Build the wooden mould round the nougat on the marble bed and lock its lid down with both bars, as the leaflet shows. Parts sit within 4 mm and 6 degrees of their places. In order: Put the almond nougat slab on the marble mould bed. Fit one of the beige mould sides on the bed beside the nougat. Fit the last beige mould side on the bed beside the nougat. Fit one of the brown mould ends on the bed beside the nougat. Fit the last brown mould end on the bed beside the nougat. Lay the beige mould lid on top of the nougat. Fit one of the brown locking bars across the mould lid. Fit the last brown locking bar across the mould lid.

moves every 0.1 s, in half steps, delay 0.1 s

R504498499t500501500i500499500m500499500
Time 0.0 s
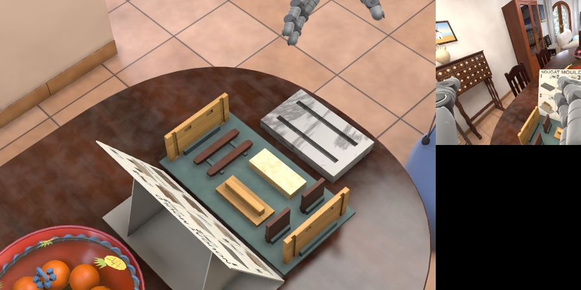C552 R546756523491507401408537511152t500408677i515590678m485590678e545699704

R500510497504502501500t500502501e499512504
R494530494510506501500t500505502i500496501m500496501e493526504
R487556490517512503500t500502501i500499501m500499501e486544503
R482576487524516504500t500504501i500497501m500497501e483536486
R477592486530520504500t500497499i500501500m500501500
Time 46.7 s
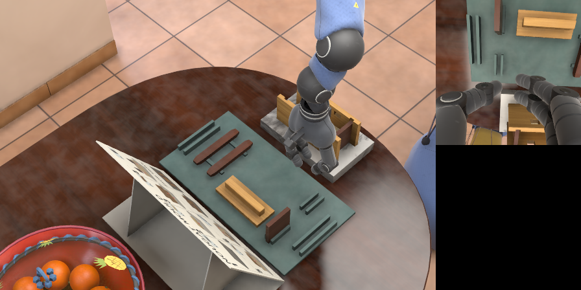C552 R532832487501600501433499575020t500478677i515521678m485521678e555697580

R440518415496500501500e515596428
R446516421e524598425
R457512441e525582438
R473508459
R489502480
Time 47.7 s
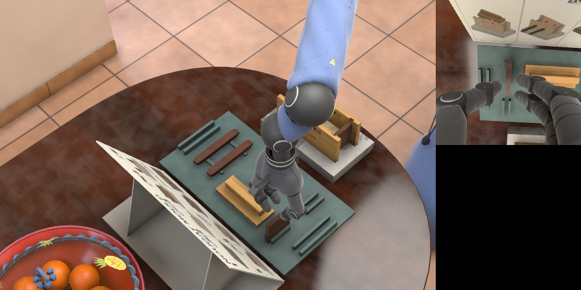C552 R516837465500600500433501575020t500478677i515521678m485521678e561718562

R501528501
R501540501
R503540500e494552497
R504528501e493552499
R501514501e497534497
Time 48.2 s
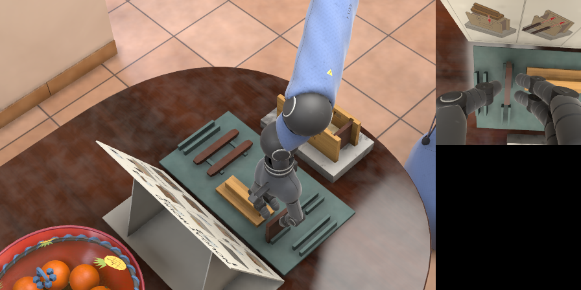C552 R516846465500600499433501575020t500478677i515521678m485521678e560726562

Re503512494
R503496500500500500500
hold
hold
hold
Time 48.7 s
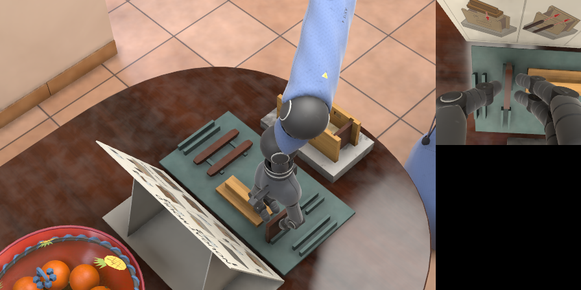C552 R516847465500600499433501575020t500478677i515521678m485521678e560727562

R504498501
hold
R503496503
hold
hold
hold
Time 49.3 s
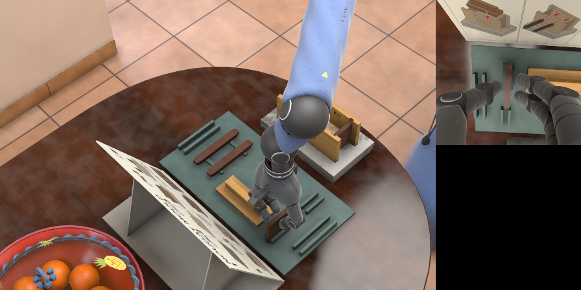C552 R516846465500600499433501575020t500478677i515521678m485521678e559727563

Rt500505500i500494500m500496500
hold
Rt500505500i500494500m500496500
Rt500505500i500494499m500496500
Rt500505500i500494499m500496500
Rt500499500i500499500m500496500
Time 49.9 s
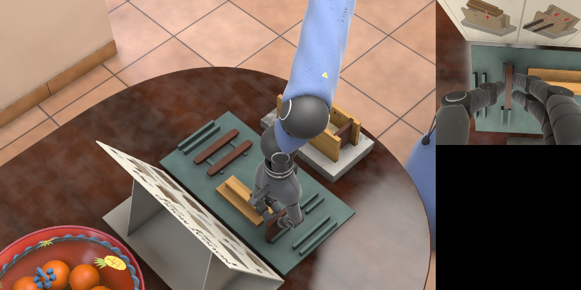C552 R516846465500600499433501575007t500485677i515514679m485515678e559727563

Rt500499499m500499500
Rt500509496i500493497m500495498
Rt500518493i500488495m500491496
Rt500523490i500483493m500486494
Ri500483493m500485494
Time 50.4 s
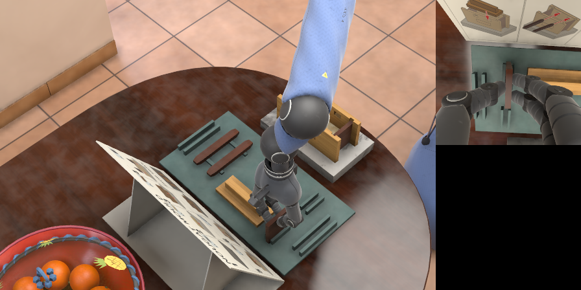C552 R516847465500600499434501575004t500487676i515513678m485514678e559727563

hold
R504486501t500519491
R504466501
R503440503
R504416507
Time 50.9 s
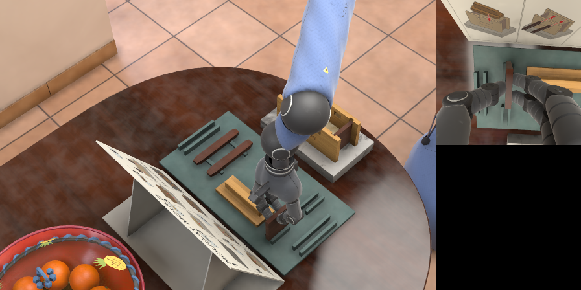C552 R516838466500600499433501575004t500487676i515513678m485514678e559722564

R506402520
R507400538499502501500
R510414561
R516434583499500501500
R522460598500500503500
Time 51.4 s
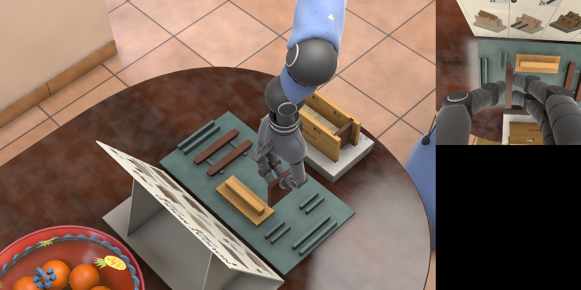C552 R519816480497600497434500575004t500487676i515513678m485514678e552703582

R523478607500500503500
R523492607
R522496609500500503500
R523498607500500503500
R524498606500500503500e475486602
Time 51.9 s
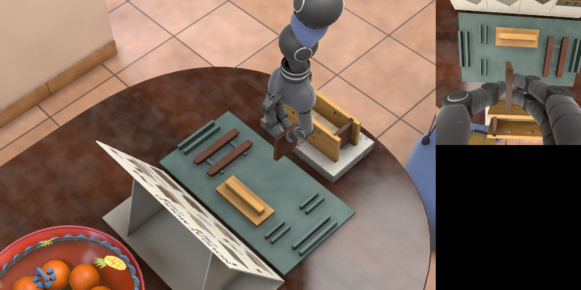C552 R525815509493600496434499575004t500487676i515513678m485514678e541695612

R524498606e481486599
R524498609501500501500e483488602
R524498609500500503500e486494602
R523496607500500503500e489496605
R523498605500500503500e493496600
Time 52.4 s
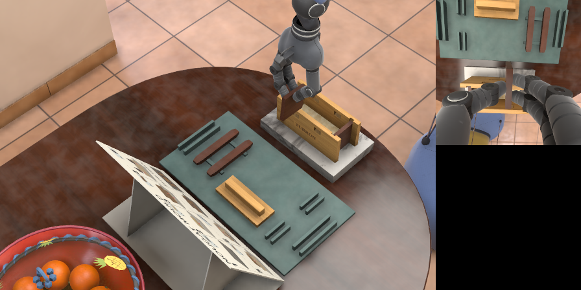C552 R530814535490599495434497575004t500487676i515513678m485514678e537691641

R523500599e498498593
R519508581501500501500
R510520547
R506522517
hold
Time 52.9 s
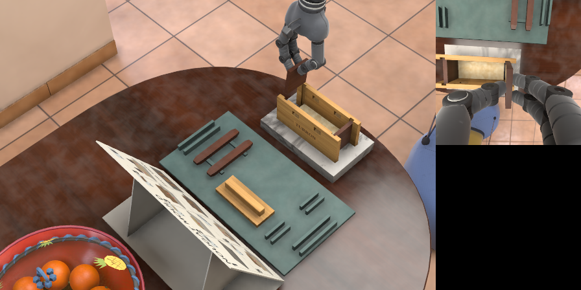C552 R534818553489599494434497575004t500487676i515513678m485514678e536692657

hold
R503496500
hold
R501498499
R501498493501502501500
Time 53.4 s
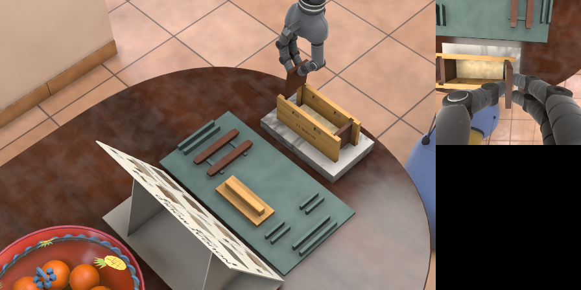C552 R534818553489599495434497575004t500487676i515513678m485514678e536692657

R503502492503504500500
R503506494
R503508500500500500500i500482492m500484493
R506506503
R506506503501500499500
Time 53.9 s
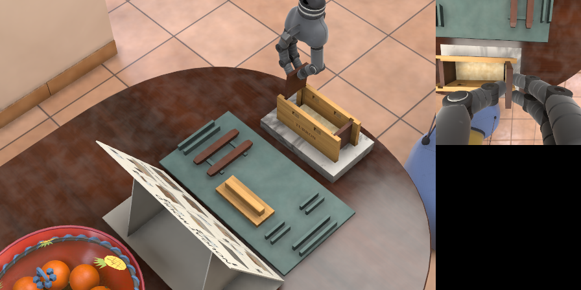C552 R534820552489599496435496576004t500487676i515513678m485514678e536694655

R503508497506500494500
R497512492508500491500
R491520489511500489500
R493534490510500490500
R497550494
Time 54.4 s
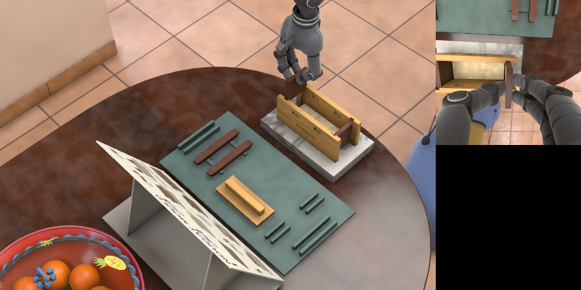C552 R533828550497600503435496576004t500487676i515513678m485514678e535697647

R501558499e489536486
R503556500
R504550499
R501536499
R503518497
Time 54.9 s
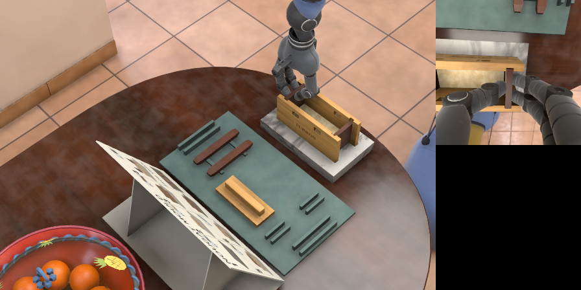C552 R532840550497600504435496576004t500487676i515513678m485514678e532706644

R504506499
hold
R503498500
hold
Rt500509496i500491496m500492496
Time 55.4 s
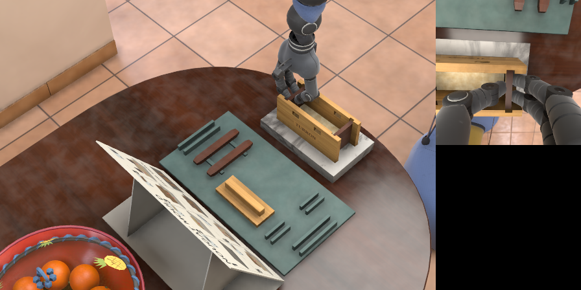C552 R533841550497600503435496576005t500486676i515514678m485514678e532706644

Rt500501500i500499500m500499500
Rt500499500i500501500m500501500
Rt500497500i500503500m500503500
Rt500497500i500504500m500504500
Rt500494500i500506500m500506500
Rm500504500
Rt500496500m500502500
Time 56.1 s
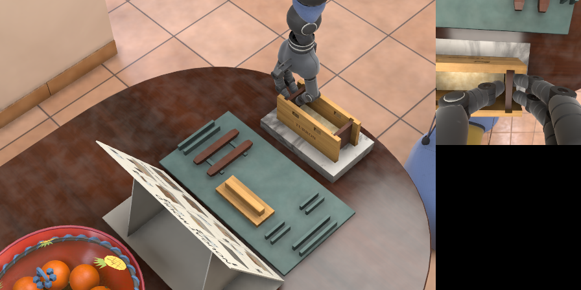C552 R533841550497600503435496576018t500480676i515520678m485520678e532706644

Ri500501500
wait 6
R503496497
hold
hold
hold
R501480499t500491500i500508499m500508500
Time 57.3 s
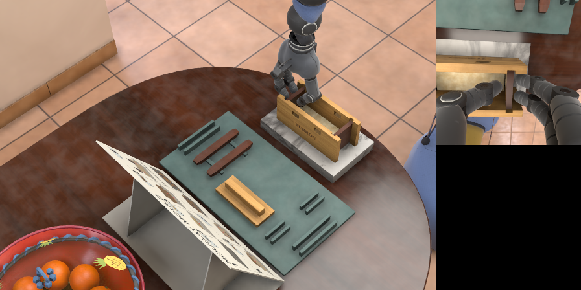C552 R533841550497600503435496576020t500478676i515521678m485521678e532706643

R500460497t500483500i500517499m500517500
R494442483496498504500t500476500i500523500m500524500
R487442468490498510500t500474500i500527500m500527500
R474458444485496518500t500473500i500528500m500527500e506480494
R464484425479496524500t500476500i500528500m500528500e501498482
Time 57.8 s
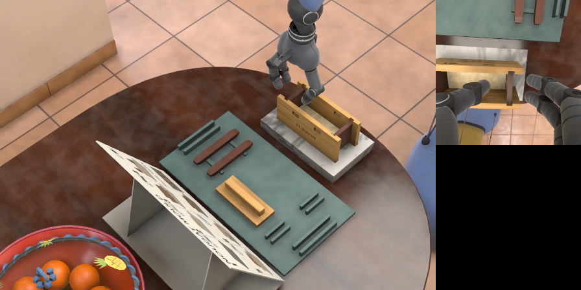C552 R530830545492600498434496575074t500451677i515547678m485548678e534699644

R462504417477496526500t500477500i500524500m500523500
R462510417476494527500t500484500i500516500m500516500
R464516417475494528500t500490499
R463520418475494528500
R462526417475494528500t500498500
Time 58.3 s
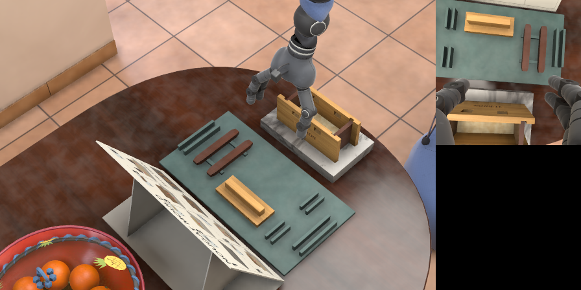C552 R517832521468592476431495572131t500423676i515576679m485576679e533705637

R462530414475494528500t500499500
R464534417473496527500e491556475
R463534418473496527500
R466534424476494527500
R467530428477494526500
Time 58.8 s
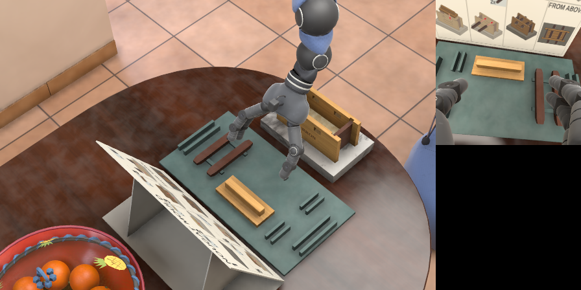C552 R506841498450575457429493570132t500422677i515576679m485576679e531719628

R474522446480496520500
R484514465486498514500
R494506483
hold
hold
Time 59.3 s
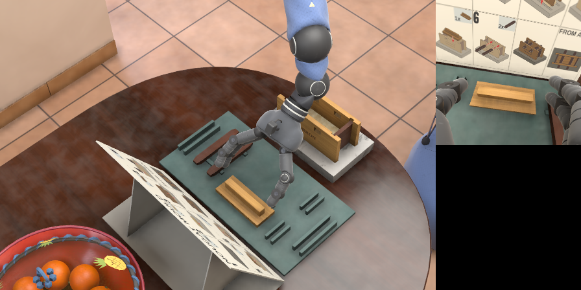C552 R501844490443565449429492570132t500422677i515576679m485576679e531726625

hold
R500510497499498501500
R499522496
R496532493
R494536492499500501500
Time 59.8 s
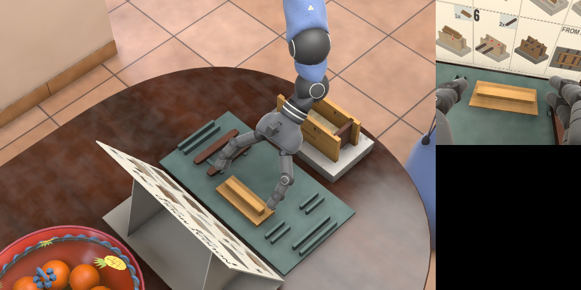C552 R500848489443564448428493569132t500422677i515576679m485576679e531729624

R497532492
R500520494
R500508497
hold
hold
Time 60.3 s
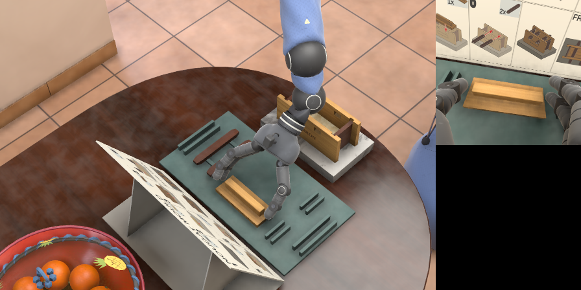C552 R499854488443564448428493569132t500422677i515576679m485576679e531733623

hold
Rt500509500i500493499m500493499
Rt500513500i500489499m500490499
Ri500489500m500489500
Rt500507500i500488500m500496500
Rt500498501i500498501m500495501
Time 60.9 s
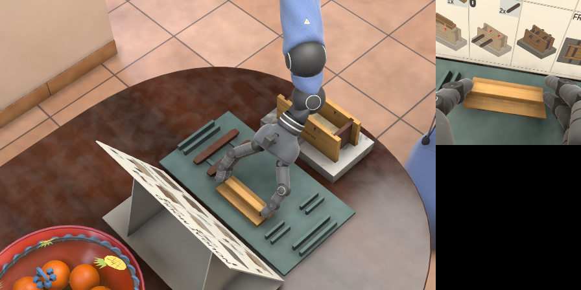C552 R499854488443564448428493569114t500431676i515565678m485569678e531733623

Rt500504502i500497501m500491501
Rt500510502i500495501m500487502
Rm500489501
Rt500515500i500490499m500484500
Rt500515500m500483500
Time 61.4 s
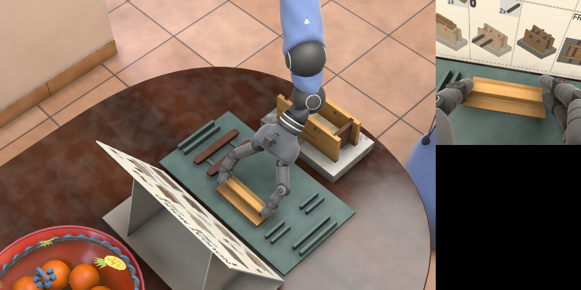C552 R499854488443564448428493569109t500431678i515557679m485568678e531733623

R501488499t500515499i500494499m500481500
R503466500t500514500m500479501
R504438501i500498500
R509410506
R518398515
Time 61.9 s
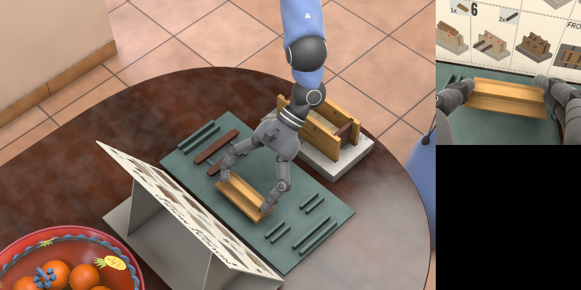C552 R499846488443563448428493569104t500433677i515550678m485569678e531726626

R530400530501500499500e504430535
R544414544503500497500t500513501i500501501m500481501e504436541
R558434561506500497500t500512501m500482501e503450548
R570458572506500497500t500511501i500501500e503460548
R574476576504500496500m500481501e503468548
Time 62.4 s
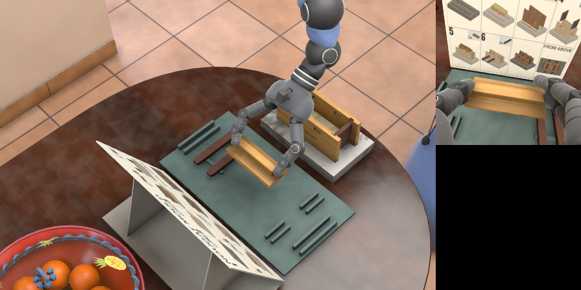C552 R512823502444565449428493569105t500433677i515551679m485569678e532710638

R579486579506500494500
R579492579506500494500
R579494579504500496500
R578494580504502496500e504480535
R577496579506502494500e507474524
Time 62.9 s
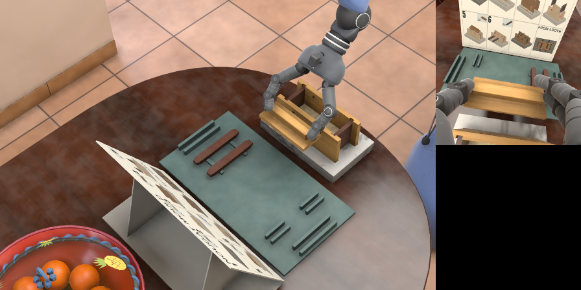C552 R533821523447569451428494569105t500433677i515551678m485569678e533704649

R575498575507500496500e506478523
R558508558506500497500e501494516
R537524534e496514507
R516526513e493522504
R508514503e496512504
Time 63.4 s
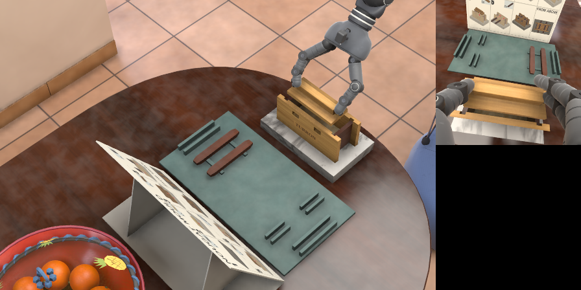C552 R545824536449571452427494569105t500433677i515551678m485569678e533703651

hold
hold
hold
hold
R503502497500498497500
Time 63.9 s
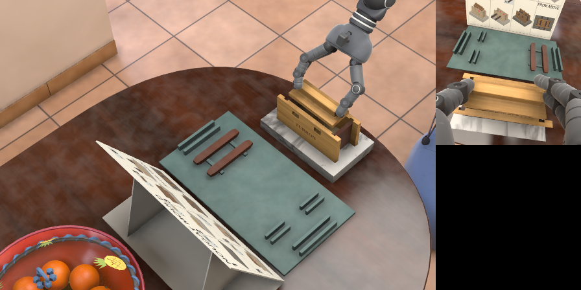C552 R545825537449572453428493569105t500433677i515551678m485569678e533702651

R504504496501498496500
R504506496500498497500
R503506497
R500506497
R499504496499500501500
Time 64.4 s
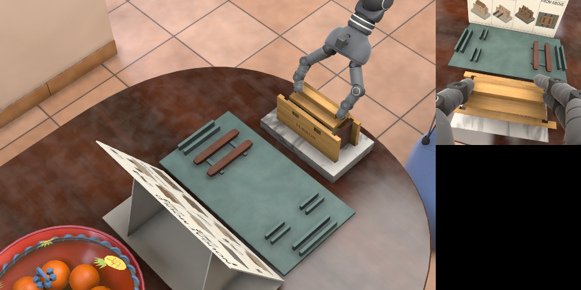C552 R545828536451573452426495568105t500433677i515551678m485569678e532705653

R504504499493500507500
R510506504487500513500
R510508507484500510500
R507506507486500500500
R503504506492500497500
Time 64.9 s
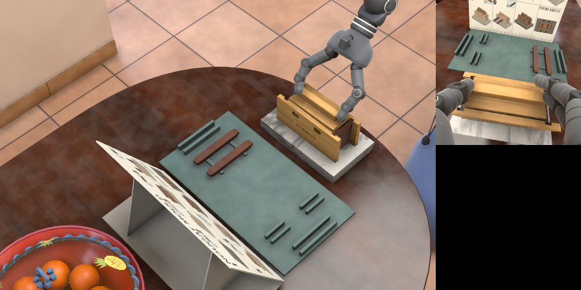C552 R546830536447565446427497568105t500433677i515551678m485569678e530715660

R500502503497500500500
R501504499500500503500
R504506496504500504500
R507512496506500506500
R507516496504500504500
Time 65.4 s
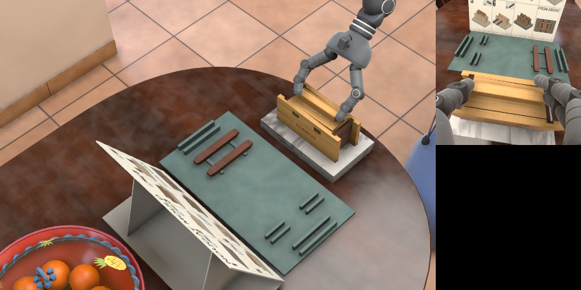C552 R546832537446565446427495568105t500433677i515551678m485569678e530717658

R506516497e497510489
R504510499e497510497
R504504499
hold
hold
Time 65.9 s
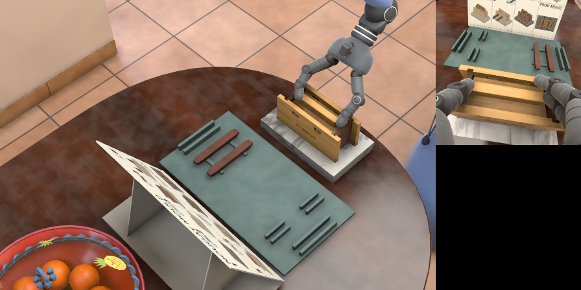C552 R546836537445565447427494568105t500433677i515551678m485569678e529718656

hold
Rt500506500m500491501
Rt500499500m500500501
Rt500498500i500502500m500501500
Rt500497500i500503500m500503500
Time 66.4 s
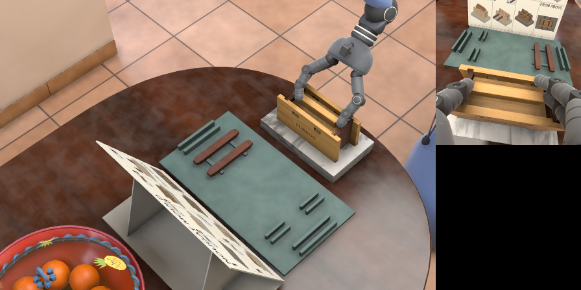C552 R546836536445565447427495568107t500430677i515551678m485570678e529718655

Rt500497500i500505500m500504500
Rt500493500i500515500m500510500
Ri500520500m500510500
Rt500497500m500504500
Rm500498500
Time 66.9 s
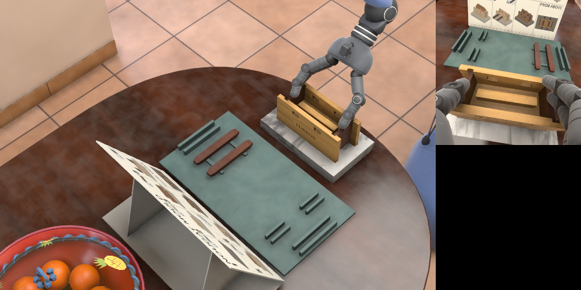C552 R546835537445565447427494568129t500424677i515572679m485579678e529718656

Rt500501500m500494500
hold
hold
hold
R496478496503502500500t500508500i500492500m500492500
R484462490507502496500t500511500i500489500m500488500
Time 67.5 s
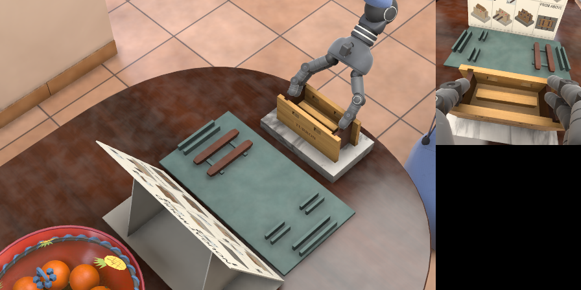C552 R546835537445565447427494568126t500425677i515573678m485574678e530717655

R455466475514504489500t500510500i500489500m500488500
R425480465523506480500t500507500i500489500m500488500e511448486
R408494459527506476500t500505500i500489500m500488500e511458472
R402502456528506474500t500505500i500489500m500488500
R405514456530508476500t500507500i500488500m500488500
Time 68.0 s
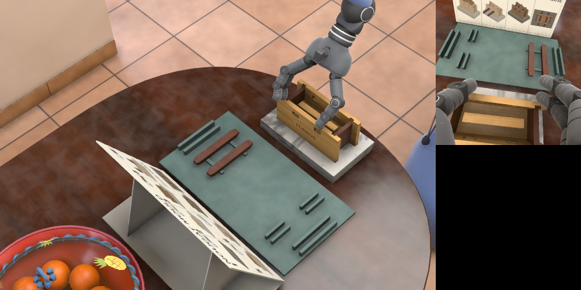C552 R526831528456582463429494570092t500439677i515554678m485553678e532705648

R405524456530508476500t500508500i500488500m500488500
R407534455528508477500t500509500i500488500m500488500
R408540456528506477500t500508500i500488500m500488500e505530398
R414542459525506477500t500511500i500488500m500488500e510536388
R419540462523506480500t500512500i500488500m500488500
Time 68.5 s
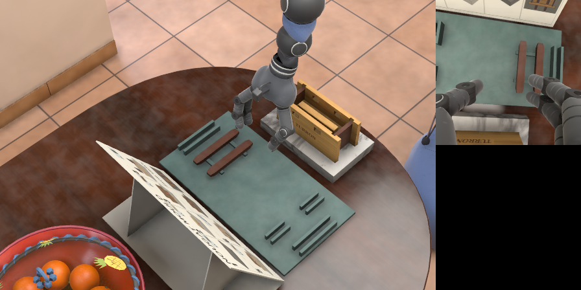C552 R501842518476596489432491573062t500451677i515536678m485535678e534710624

R424538466523506483500t500512500i500488500m500489500
R432534469521506484500t500512500i500494500m500495500
R442528471518504487500t500512500i500495500m500496500
R453522476514504491500t500505500i500498500m500499500
R467516482510502496500t500505498i500493498m500493498
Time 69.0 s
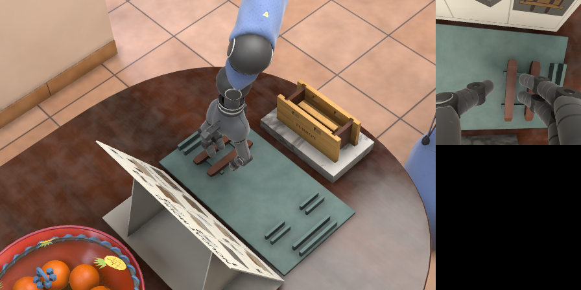C552 R483851510491599506433490574034t500469677i515525678m485525678e541724594

R484506493506502500500t500505500i500499500m500499500
Rt500506499i500496499m500497499
Rt500499501i500502501m500502501
Rt500501500
R503502497
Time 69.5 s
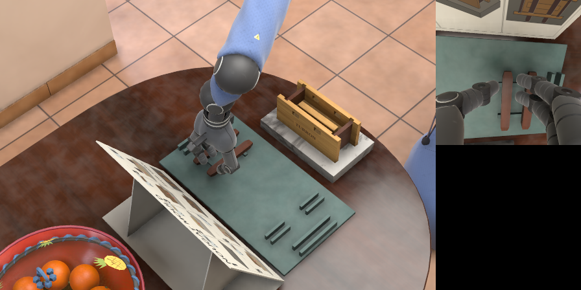C552 R481852510492599509434488574028t500473676i515522678m485523678e543726589

R500518497500498500500t500502500
R500532500i500501500
R501536501
R501528501
R501512501
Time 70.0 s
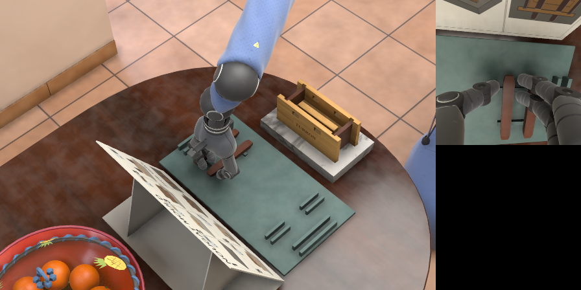C552 R481859509492599509433488574027t500474676i515524678m485524678e543731587

R503502500
hold
hold
Rt500505500i500494500m500497501
hold
